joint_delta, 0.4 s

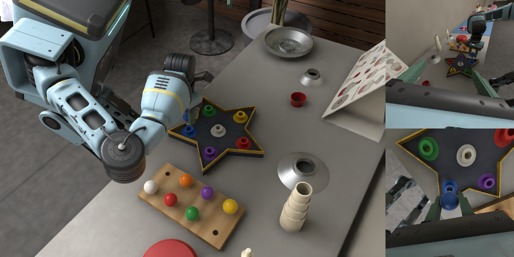R joints 99 40 -80 125 -103 97 -147, 392 -144 99, 0 -1 -100, 77 -64 0, 38. L joints 79 41 -19 94 114 -83 116, 541 197 329, 8 -93 -35, -95 4 -32, 110. Torso joints 390. Base. Camera 603 -795 838, -19 62 -76, 98 20 -8

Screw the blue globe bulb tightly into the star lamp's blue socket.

R470505480492456472494496 B500500500
